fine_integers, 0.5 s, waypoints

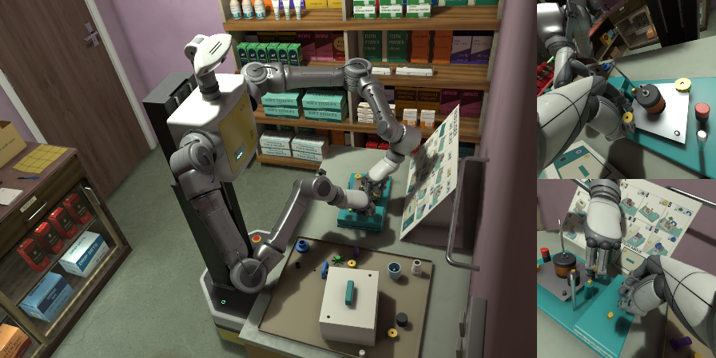R 545 -36 62, 4 29 -96, 97 24 11, 5, tips 17 39 134, 26 61 136, 7 61 135, -11 43 71. L 574 75 49, 0 -1 -100, 67 74 -1, 17, tips 16 -35 133, 25 -68 135, 6 -69 135, -10 -44 62. Base. Camera 832 -1061 1168, -39 65 -65, 91 37 -18
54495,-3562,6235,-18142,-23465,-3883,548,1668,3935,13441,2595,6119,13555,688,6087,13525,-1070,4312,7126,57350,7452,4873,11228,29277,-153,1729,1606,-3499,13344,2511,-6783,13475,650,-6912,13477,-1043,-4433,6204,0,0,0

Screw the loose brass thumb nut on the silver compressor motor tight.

54317,-3562,4430,-18050,-23218,-3474,1474,1582,3642,13468,2601,6137,13561,677,7397,14207,-1070,4308,7067,57426,7268,4873,15725,27214,-88,1809,1596,-3545,13351,2508,-6864,13474,653,-6985,13473,-1042,-4475,6140,-1,-3,-4
